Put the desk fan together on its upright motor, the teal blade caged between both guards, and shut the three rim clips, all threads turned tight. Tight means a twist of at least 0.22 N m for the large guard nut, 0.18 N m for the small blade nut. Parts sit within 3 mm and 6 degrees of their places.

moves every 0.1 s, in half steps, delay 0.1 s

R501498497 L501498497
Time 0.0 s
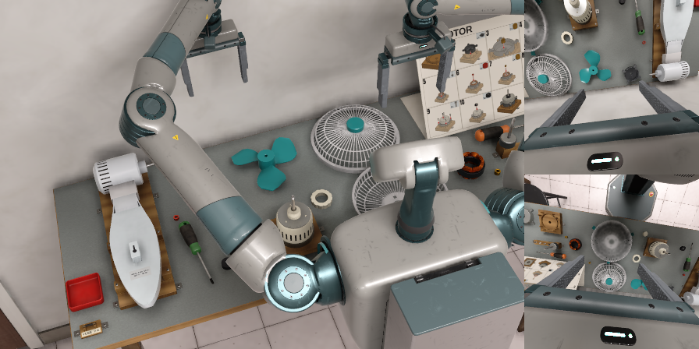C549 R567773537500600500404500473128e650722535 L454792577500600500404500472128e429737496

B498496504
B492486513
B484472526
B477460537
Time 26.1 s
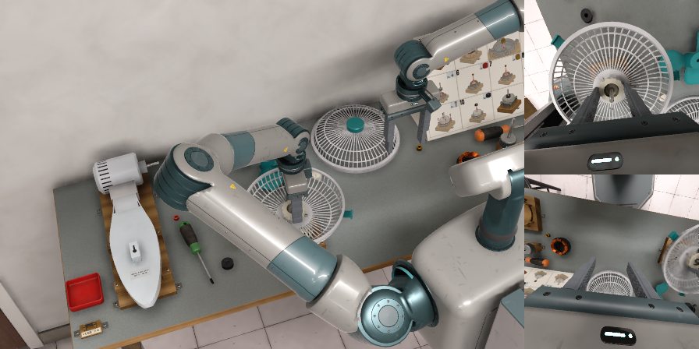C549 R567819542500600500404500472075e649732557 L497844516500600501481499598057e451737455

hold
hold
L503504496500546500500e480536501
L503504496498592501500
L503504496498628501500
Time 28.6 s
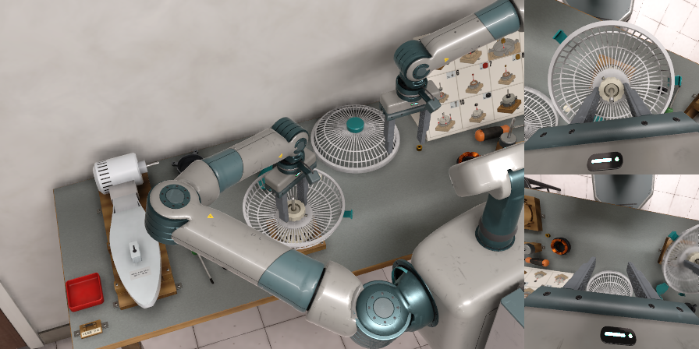C549 R567819542500600500404500472075e649732557 L497845516500600500422500437057e441761454

L504502498499646503500e499518507
L503502496498646501500
L503502496499638503500
L503502496499600503500e501510506
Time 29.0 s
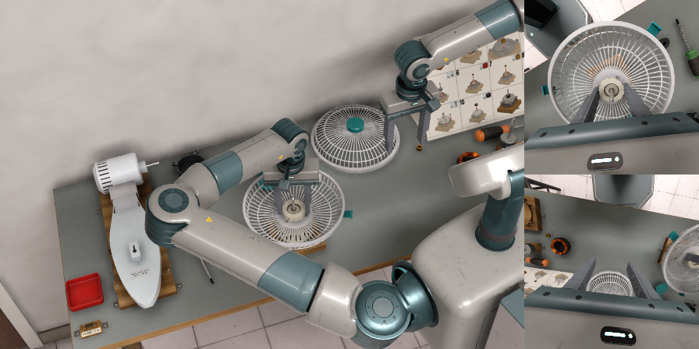C549 R567819542500600500404500472075e649732557 L497845516500600501401500514057e440763454

L503502496499556503500
hold
hold
hold
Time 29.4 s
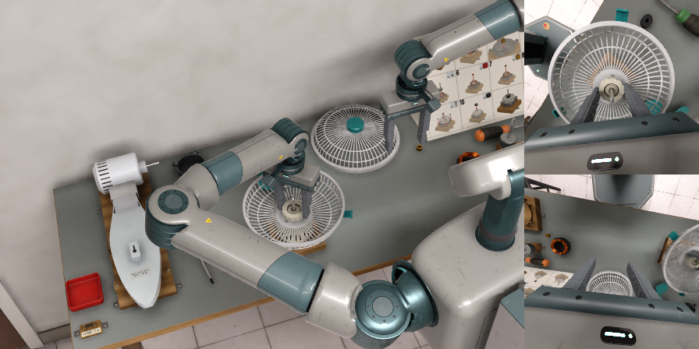C549 R567819542500600500404500472075e649732557 L497845516500600501411500546057e440764454

hold
L501502497501500502513
L501502497501490502500
L501502497501452502500
L501498497500410500500
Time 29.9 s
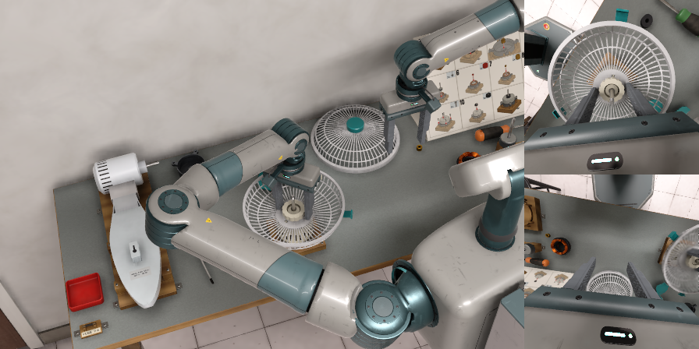C549 R567819542500600500404500472075e649732557 L497846516500600501411500545070e440764454

L501496497500378500500e504488503
L501496497500364500500
L502496499500358500500e506480504
L502498499500358500500
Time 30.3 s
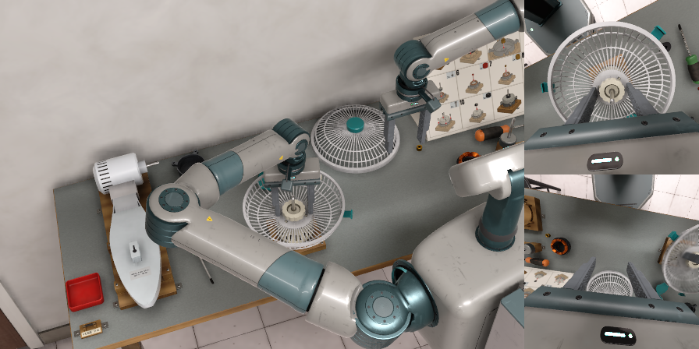C549 R567819542500600500404500472075e649732557 L497845516499600500401499488070e440763455

L501498497500358500500
L501498497500358500500e505484502
L501498497502358499500
L502498499502358499500e507480501
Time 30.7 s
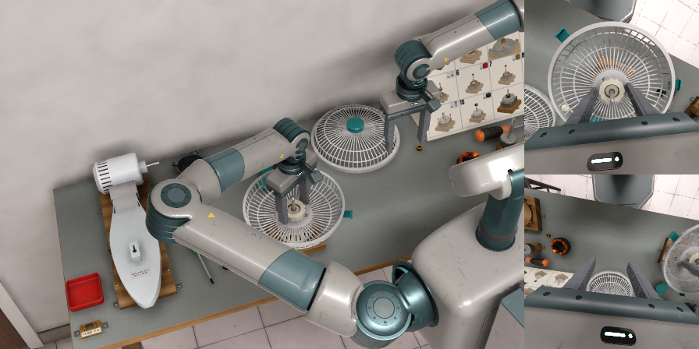C549 R567819542500600500404500472075e649732557 L497845516499600500440499420070e441760455

L502496499502358499500
L502496499500358500500
L499496498500358500500e508480503
L499498498500358500500
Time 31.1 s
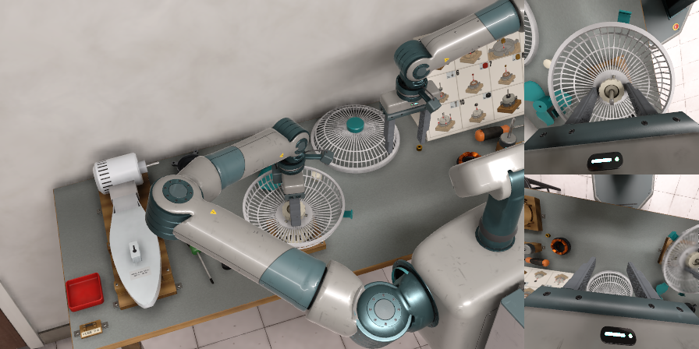C549 R567819542500600500404500472075e649732557 L497845516500600500517500402070e442757455

L501498497502358499500
L501498497502360499500e506482499
L501496497500360500500
L502496499500358500500e511474504
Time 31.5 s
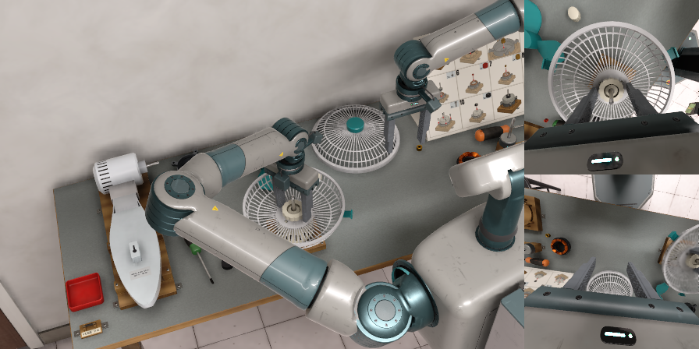C549 R567819542500600500404500472075e649732557 L497845516500600500583500445070e443754454

L502498499500358500500
L502498499500358500500
L501498497500358500500e513476503
L499496498500366500500
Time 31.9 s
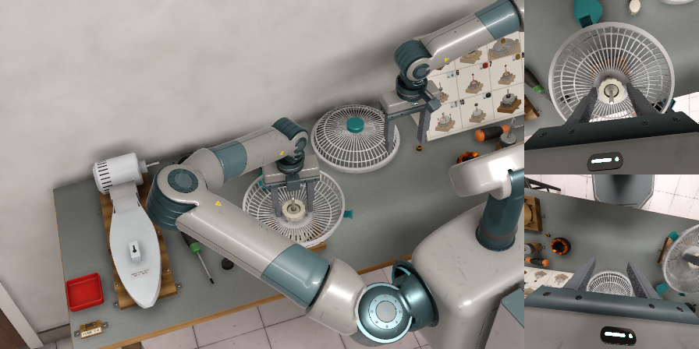C549 R567819542500600500404500472075e649732557 L497845516501600500597499522070e444750455

L499496498501402502500
L501498497500444500460
L502498499500478500460
L501500497500504500460
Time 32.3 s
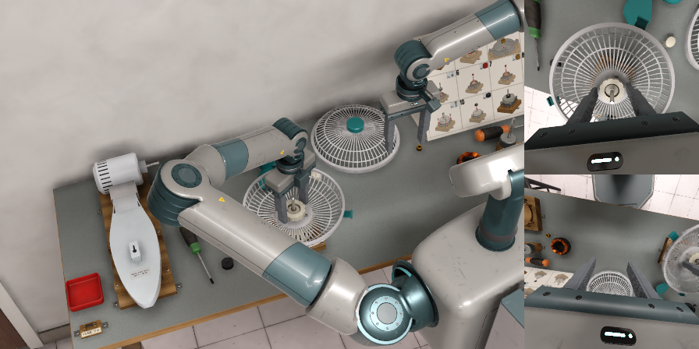C549 R567819542500600500404500472075e649732557 L497845516500600500567499575056e446746454

L501500497500548500490
L501500497500594500490e493518504
L501500497500626500490
L501500497500640500500
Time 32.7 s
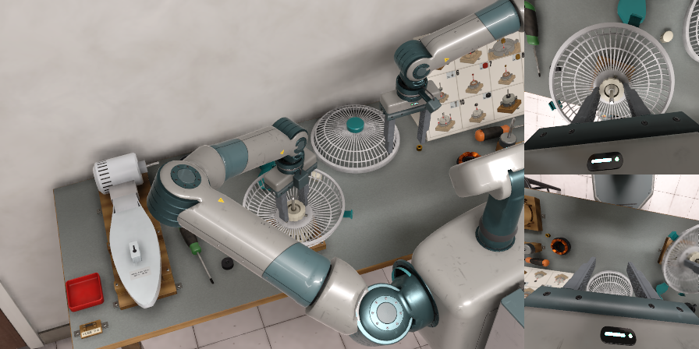C549 R567819542500600500404500472075e649732557 L497845516500600500580500561056e445747454

L501500497500644500500e490528503
L501500497500644500500
L501500497500646500500
L501500497500646500500e493526504
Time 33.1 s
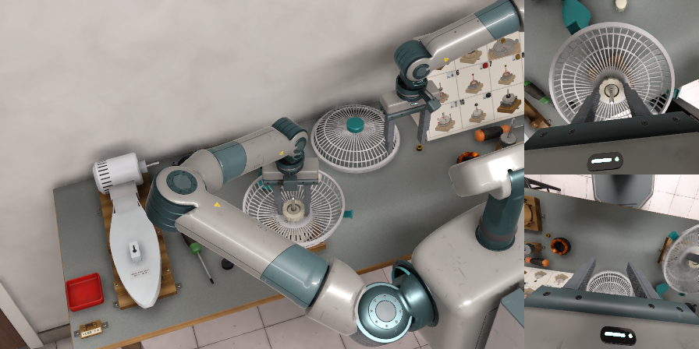C549 R567819542500600500404500472075e649732557 L497845516501600500599499484056e444751454

L501500497500646500500
L501500497500644500500
L501500497500644500500e493526504
L501500497500646500500
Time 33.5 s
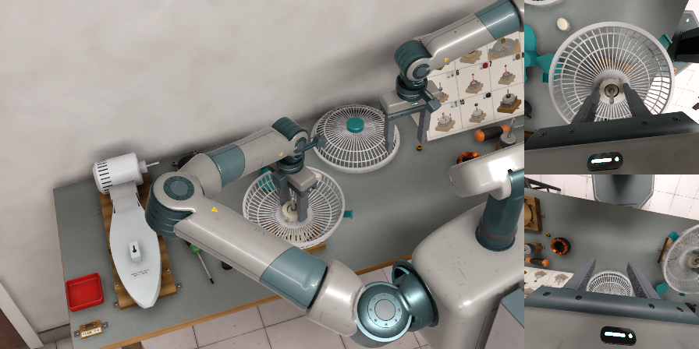C549 R567819542500600500404500472075e649732557 L497845516500600500555499416056e442755454

L501500497500646500500e495520503
R501500497 L501500497500646500500
L501500497500644500500e497518504
L501500497500646500500
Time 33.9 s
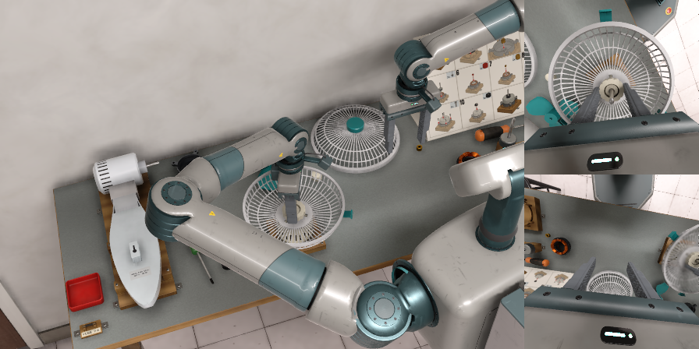C549 R567819542500600500404500472075e649732557 L497845516500600499475500403056e441759454

L501500497500646500500
L501500497500646500500e497516504
L501500497500644500500
L501500497500644500500
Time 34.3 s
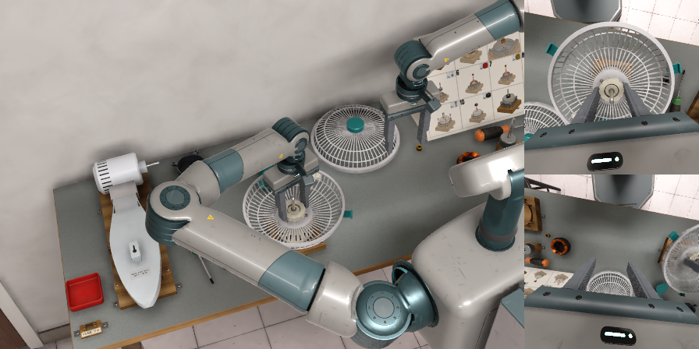C549 R567819542500600500404500472075e649732557 L497845516500600500412499453056e440762455

L501500497500646500500e496520502
L502500499500638500500
L502500499500600500500
hold
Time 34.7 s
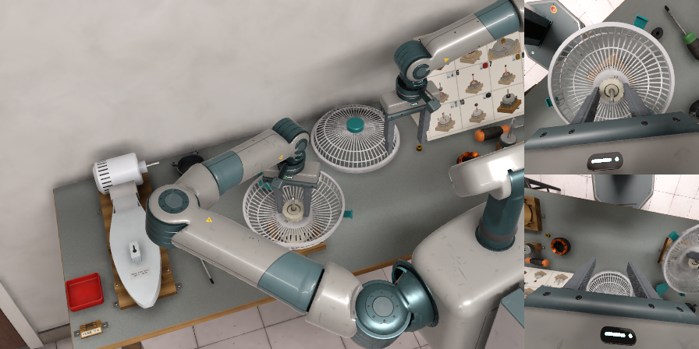C549 R567819542500600500404500472075e649732557 L497845516499600500406499533056e440764454

L501500497500520500500
hold
hold
hold
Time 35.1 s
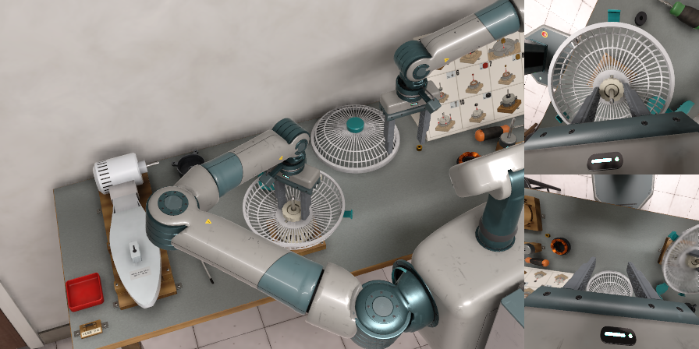C549 R567819542500600500404500472075e649732557 L497845516499600500416499554056e439765454

L502498499499498498514
L502498499499490498500
L502498499500450500500e501494502
L501498497500408500500
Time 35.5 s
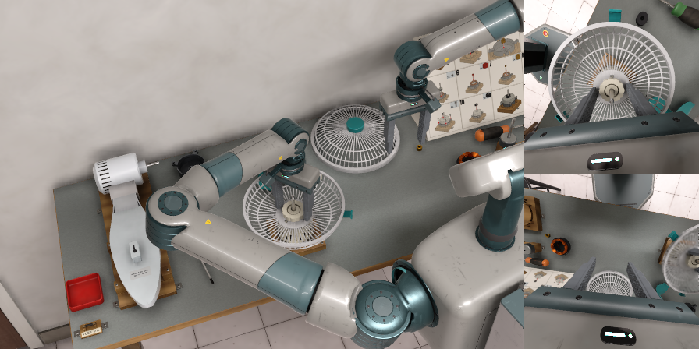C549 R567819542500600500404500472075e649732557 L497845516500600500414500552070e439766454

L501498497500374500500e506484504
L501498497500360500500
L500498500500356500500
L502498499500356500500e506484504
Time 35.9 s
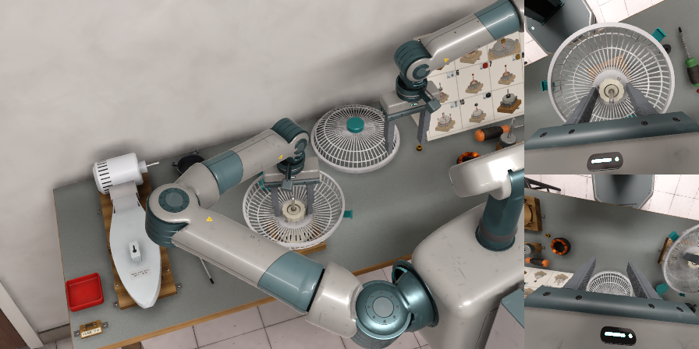C549 R567819542500600500404500472075e649732557 L497845516500600500401500485070e440763454

L502498499500356500500
L501498497500356500500
L502498499500354500500e506484504
L502498499500354500500
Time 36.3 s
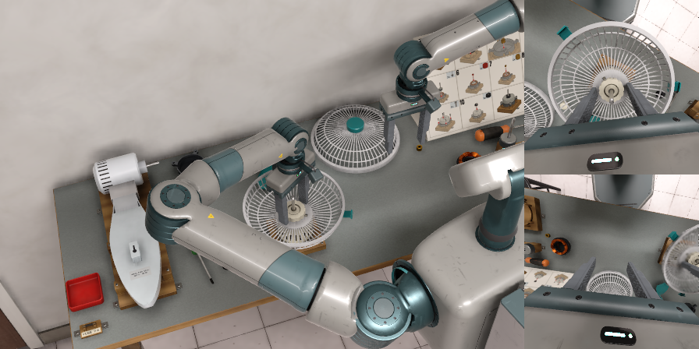C549 R567819542500600500404500472075e649732557 L497845516500600499444500417070e441761455

L502498499501354502500
L502498499501356502500e509480504
L501500497500356500500
L501498497500356500500
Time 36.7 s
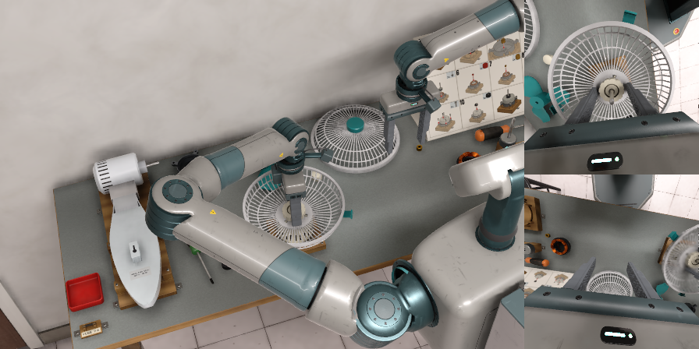C549 R567819542500600500404500472075e649732557 L497845516500600499523499403070e442758455

L501498497500354500500e506480499
L502498499500354500500
L502498499501354502500
L502498499501356502500e511474504
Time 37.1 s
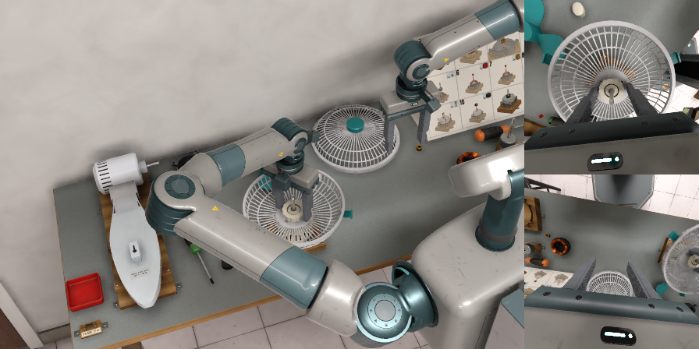C549 R567819542500600500404500472075e649732557 L497845516501600499588499452070e443754455

L501498497501356502500
L501498497500362500500
L501498497502400499500
L502498499502442499460
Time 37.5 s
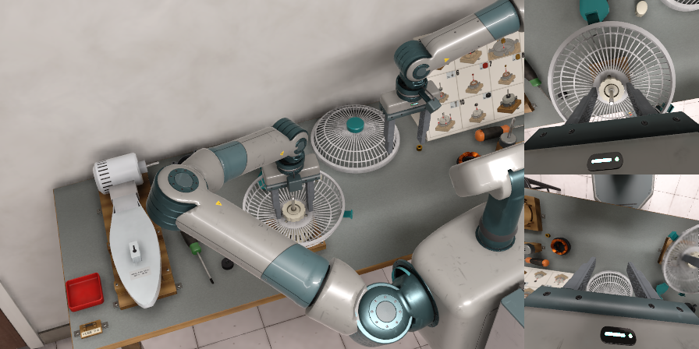C549 R567819542500600500404500472075e649732557 L497845516500600500595500530070e444750455

L500498500500478500460
L502498499500504500460
L502498499500548500490e500506504
L502498499500594500490
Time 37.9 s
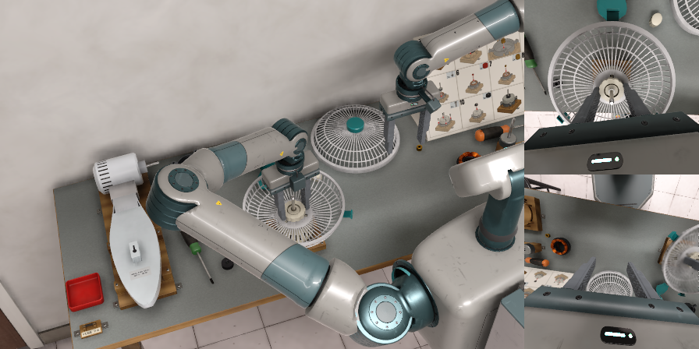C549 R567819542500600500404500472075e649732557 L497845516501600500591499542055e445749454

L502498499500626500490
L502498499500640500500e490528503
L502498499500644500500
L502498499500646500500e493524504
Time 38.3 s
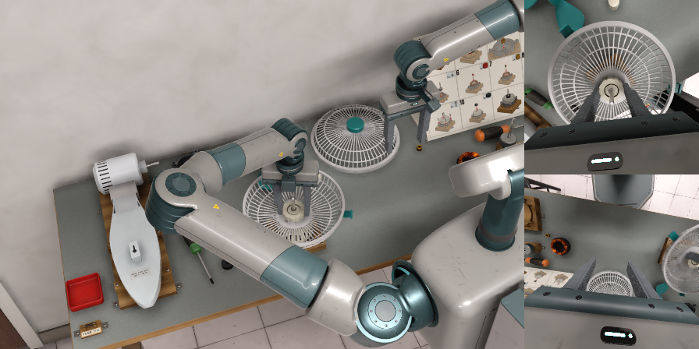C549 R567819542500600500404500472075e649732557 L497845516501600500597499475055e443752454

L502498499500646500500
L502498499500646500500e495520503
L502498499500646500500
L502498499500646500500e495518503
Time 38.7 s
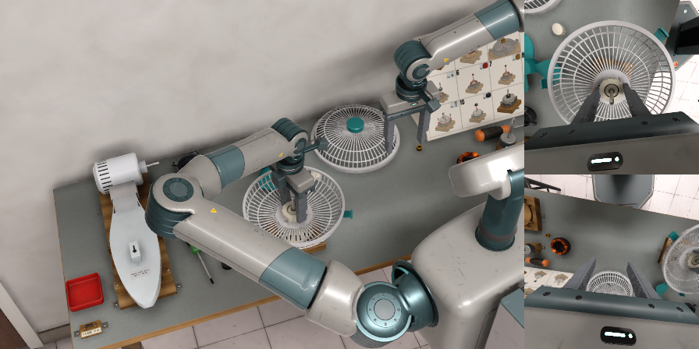C549 R567819542500600500404500472075e649732557 L497846516500600499547499412055e442756455

L502498499500646500500
L501498497500646500500
L501498497500646500500e497520504
L501498497500646500500
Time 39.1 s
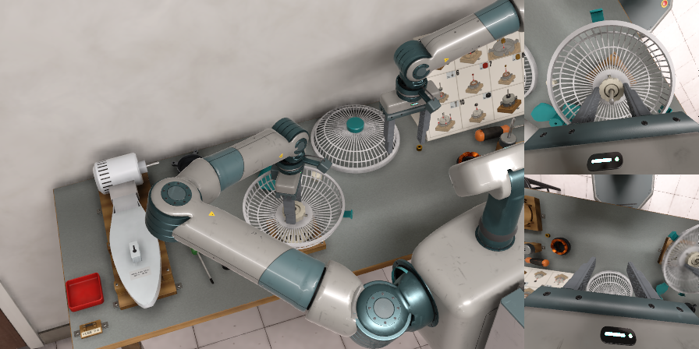C549 R567819542500600500404500472075e649732557 L497846516500600499466499406055e441759455

L501498497500646500500e496516500
L501498497500646500500
L501498497500646500500
L501498497500646500500e496516500
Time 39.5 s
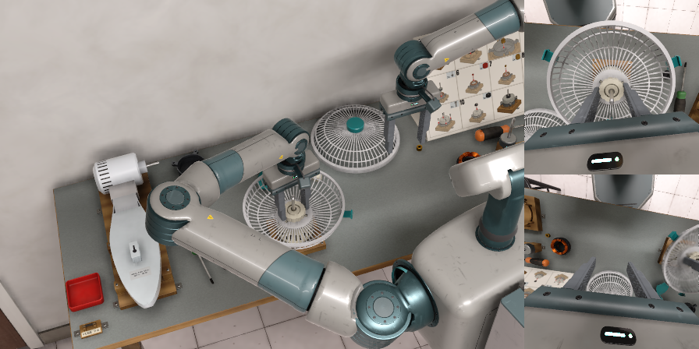C549 R567819542500600500404500472075e649732557 L497846516499600500407499463055e440762455

L501498497500646500500
L501498497500638500500
L501498497500600500500
hold
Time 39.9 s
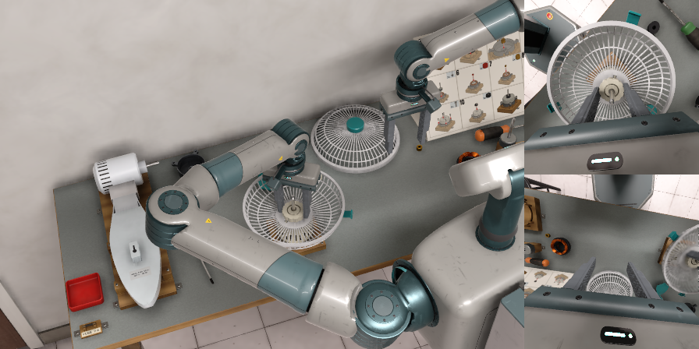C549 R567819542500600500404500472075e649732557 L497846516500600501409499541055e439765454

hold
hold
hold
hold
L501498497498498501515
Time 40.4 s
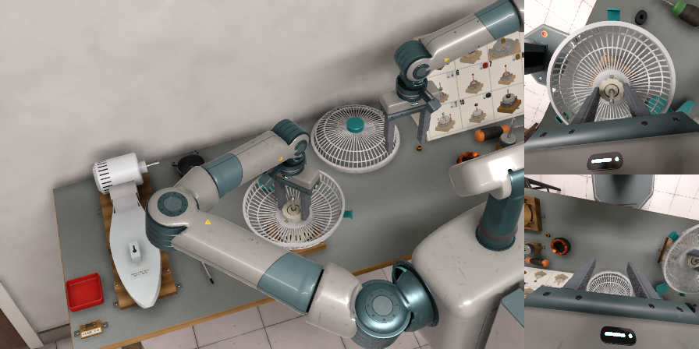C549 R567819542500600500404500472075e649732557 L497846516500600501416499554055e439766454

L501498497498490501500
L501498497500452500500e504490503
L502498499500410500500
L502498499500378500500
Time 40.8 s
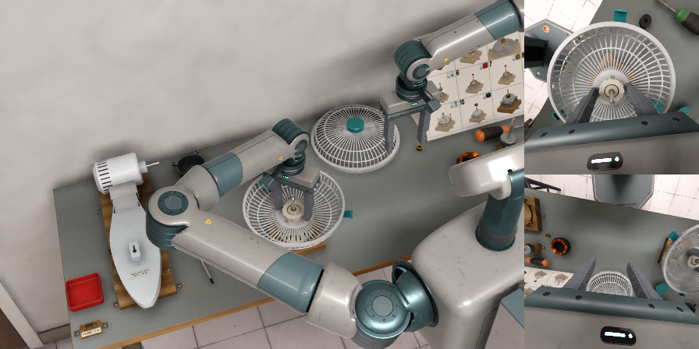C549 R567819542500600500404500472075e649732557 L497846516499600500409499542070e439766455

L502498499500364500500e503486501
L501498497500360500500
L501498497500358500500e505482502
L501498497500358500500
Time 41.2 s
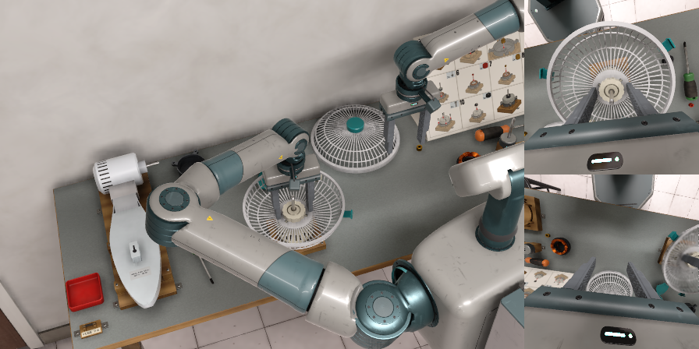C549 R567819542500600500404500472075e649732557 L497846516500600500405500468070e440763455

L502498499500358500500
L502498499501358502500e505484502
L502498499500358500500
L502498499500358500500e508478503
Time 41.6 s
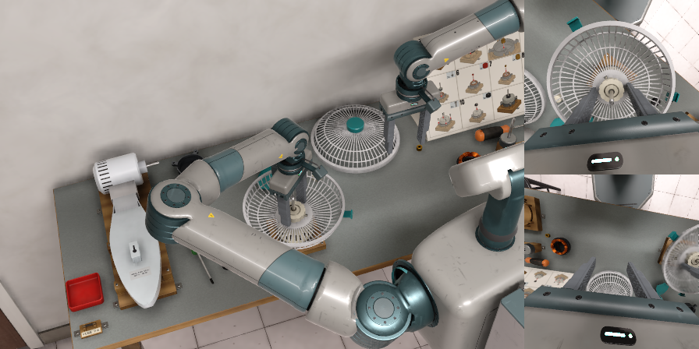C549 R567819542500600500404500472075e649732557 L497846516500600499459499409070e441761455

L502496499500360500500
L501498497501360502500
L501498497501358502500
L501498497501358502500e504484500
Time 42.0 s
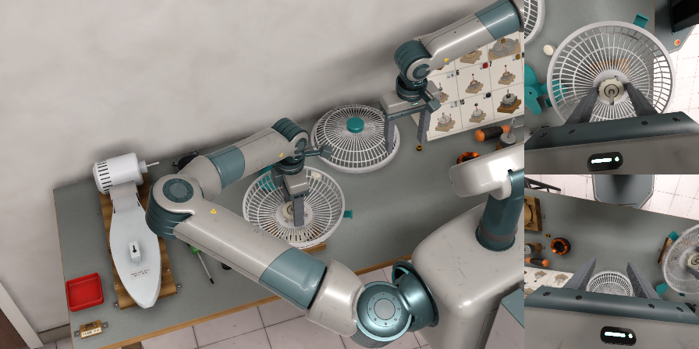C549 R567819542500600500404500472075e649732557 L497846516500600499537499407070e442757455

L502498499502358499500
L502498499502358499500e509478500
L501498497500358500500
L500498500500358500500
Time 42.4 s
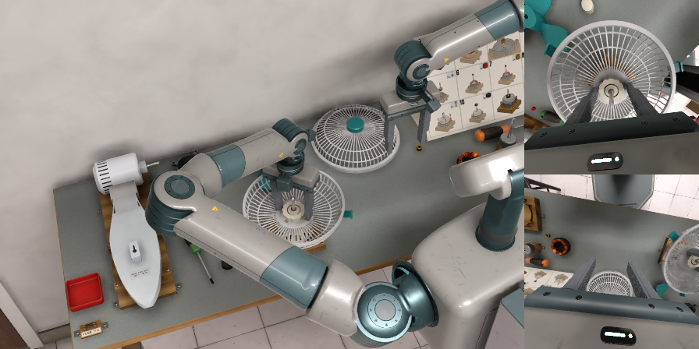C549 R567819542500600500404500472075e649732557 L497846516501600500593499463070e443754455

L501498497500360500500e511476504
L502498499500360500500
L502498499501360502500
L502498499501358502500e514476506
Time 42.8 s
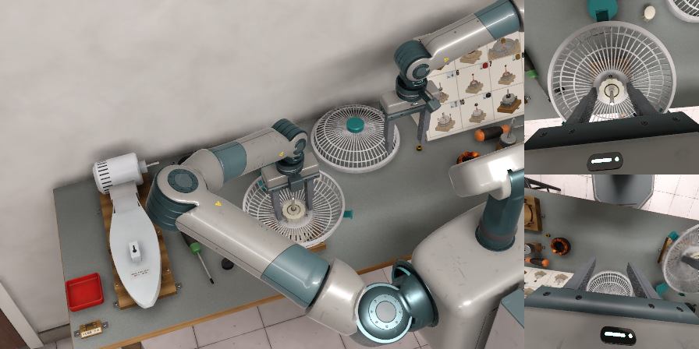C549 R567819542500600500404500472075e649732557 L497846516501600500591499542070e444750454

L499498498501358502500
L501498497500358500500e516472505
L501498497500366500500
L502498499500402500500
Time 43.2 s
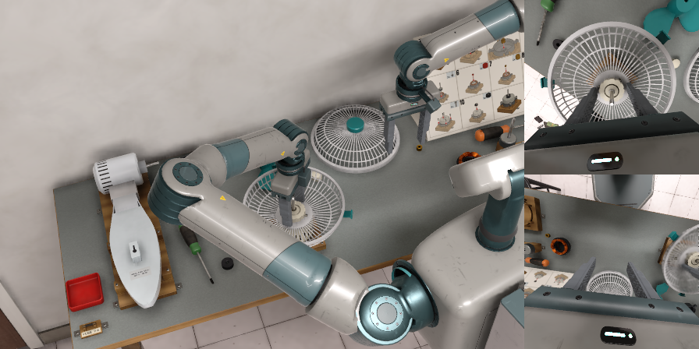C549 R567819542500600500404500472075e649732557 L497846516500600500532500595070e446746455

L502498499500444500460
L499498498500478500460
L501498497500504500460
L501498497500546500490
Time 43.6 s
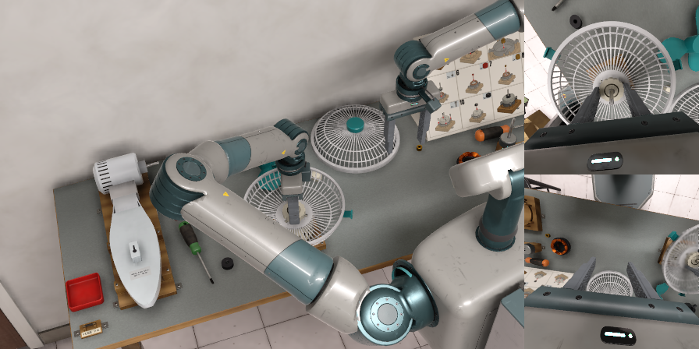C549 R567819542500600500404500472075e649732557 L497846516500600500499500600056e448743455

L501498497500588500490e491518500
L501500497500618500490
L501500497500632500500
L501500497500636500500e487530502
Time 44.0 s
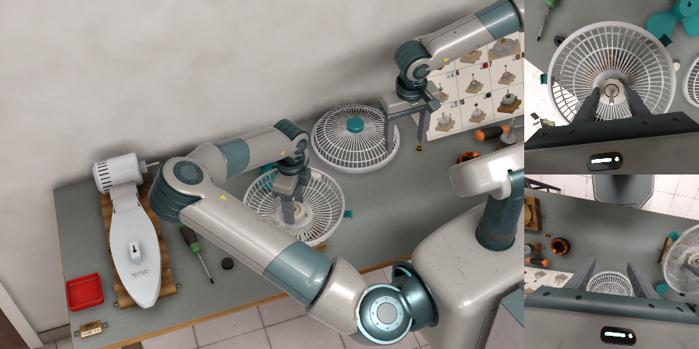C549 R567819542500600500404500472075e649732557 L497846516500600500545500589056e447745455

L501500497500636500500
L501500497500636500500
L501500497500636500500e490528503
L501500497500638500500
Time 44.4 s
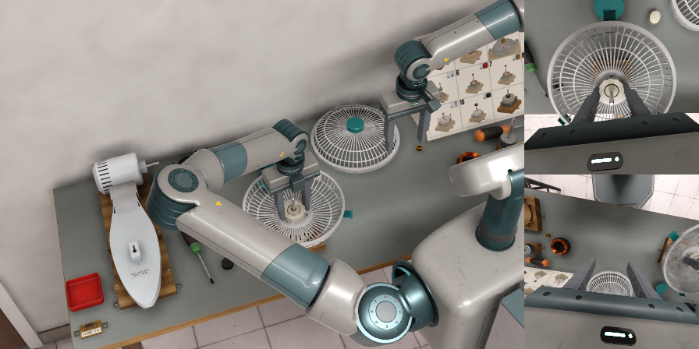C549 R567819542500600500404500472075e649732557 L497846516500600500595500531056e444750455

L502500499500638500500
L501500497500638500500e496522504
L502500499500638500500
L501500497500636500500
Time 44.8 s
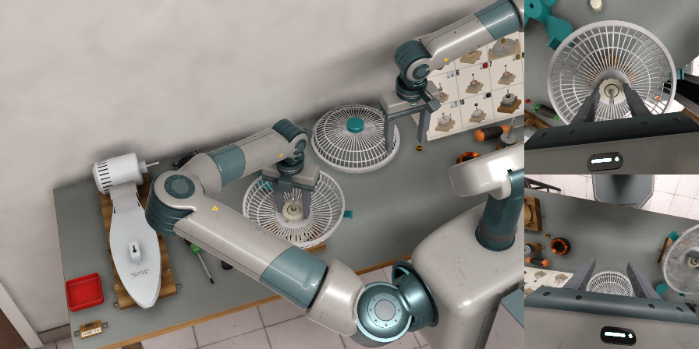C549 R567819542500600500404500472075e649732557 L497846516501600500589500455056e443754454

L501500497500636500500e496522504
L501500497500636500500
L501500497500638500500
L501500497500638500500e495520503
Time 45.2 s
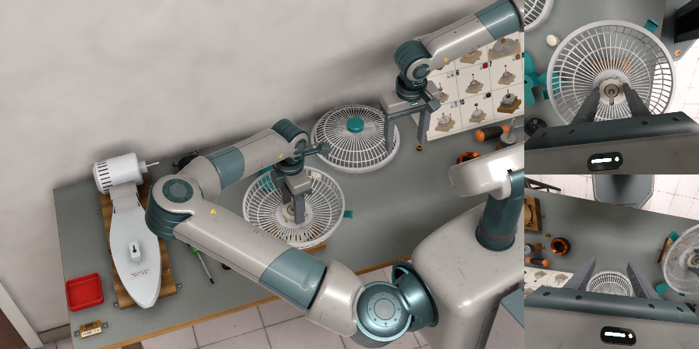C549 R567819542500600500404500472075e649732557 L497846516500600500532500405056e442757454

L501500497500638500500
L501500497500636500500
L501500497500636500500e497518504
L501500497500638500500
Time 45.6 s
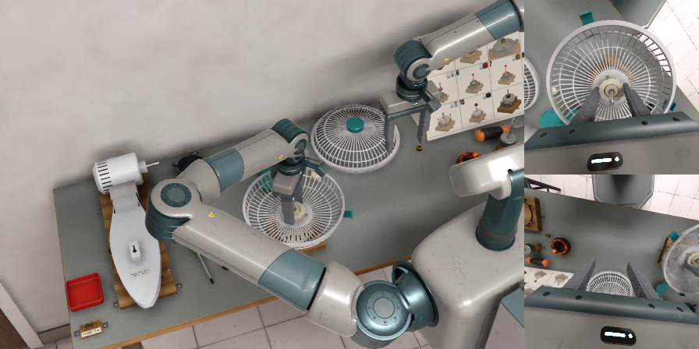C549 R567819542500600500404500472075e649732557 L497846516500600500455500411056e441760455

L501500497500638500500
L501500497500638500500e497516504
L501500497500636500500
L501500497500636500500
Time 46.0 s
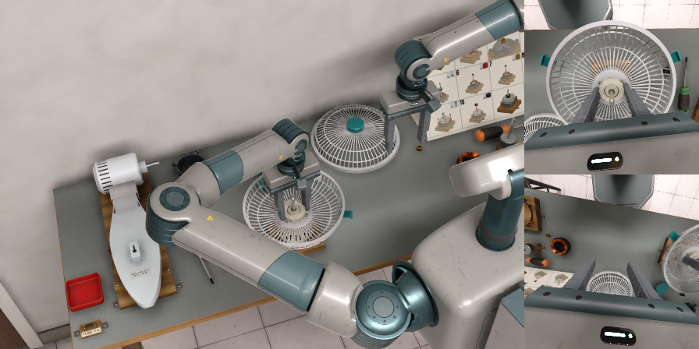C549 R567819542500600500404500472075e649732557 L497846516500600500405500469056e440763455

L501500497500630500500e496518500
L501500497500594500500
L501500497500552500500
hold
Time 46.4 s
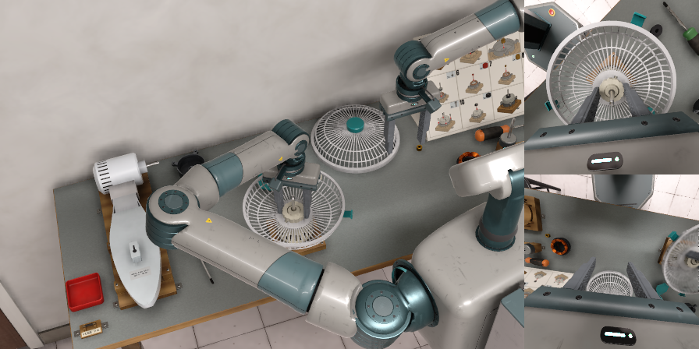C549 R567819542500600500404500472075e649732557 L497846516500600500405500530056e440765455

hold
hold
hold
L502498499500508500514
hold
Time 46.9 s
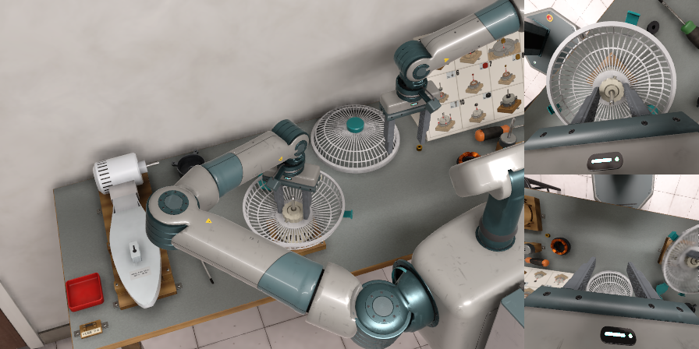C549 R567819542500600500404500472075e649732557 L497846515500600500406500535056e439765455

hold
hold
L502488499
L502468499
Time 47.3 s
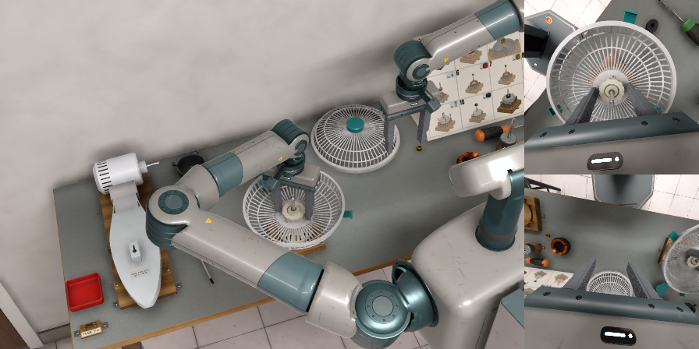C549 R567819542500600500404500472075e649732557 L497846516500600500407500538070e439765455

L498442505500498500500
L496420513500496500500e510458497
L490422538500486500500e517458512
L483444569500476500500e526472534
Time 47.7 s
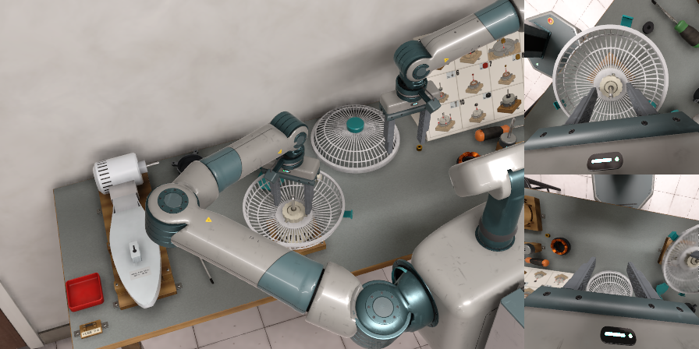C549 R567819542500600500404500472075e649732557 L496839517500600500407500537070e440762454

L474470600500466500500e535488556
L468490619501460502500
L465500627501456502500
L465504627501454502500
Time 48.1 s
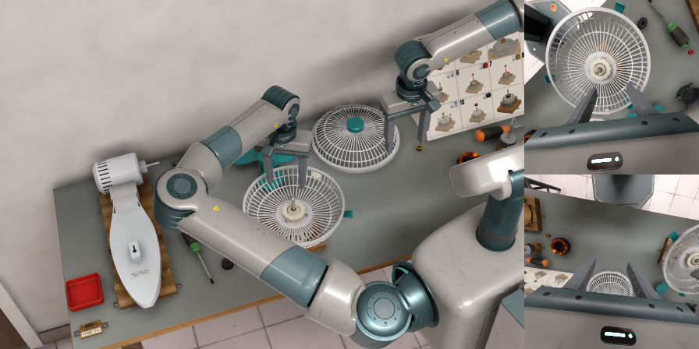C549 R567819542500600500404500472075e649732557 L493832531500600499402500521070e445758461

L464504630503454501500
L464506630503454501500e563516587
L464506630503456501500
L464508625501456502500
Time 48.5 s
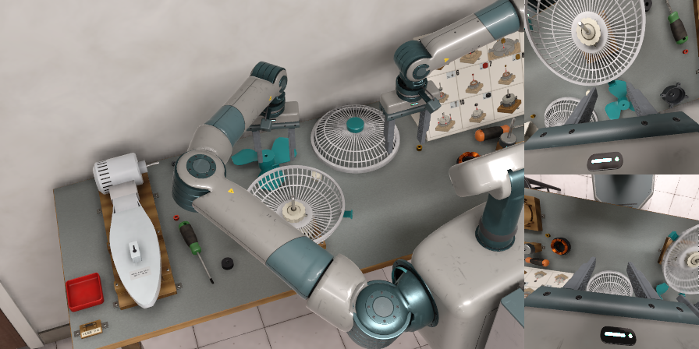C549 R567819542500600500404500472075e649732557 L487833552500600499400500495070e454760474

L469516616502460504500
L472528601504464503500
L477548579504472503500
L483564555503480501500
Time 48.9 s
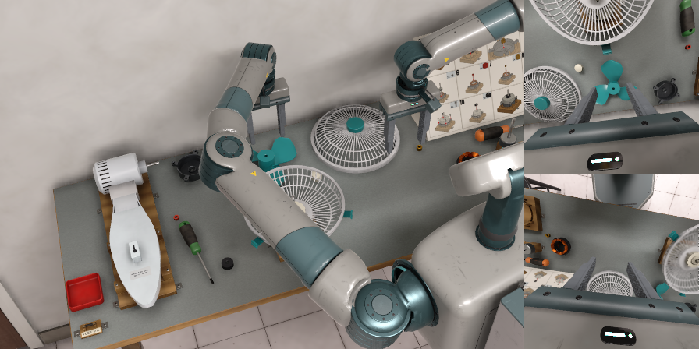C549 R567819542500600500404500472075e649732557 L481835572500600499404500472070e466765489

L488582535503488501500
L495598516
L497596504
L500580500
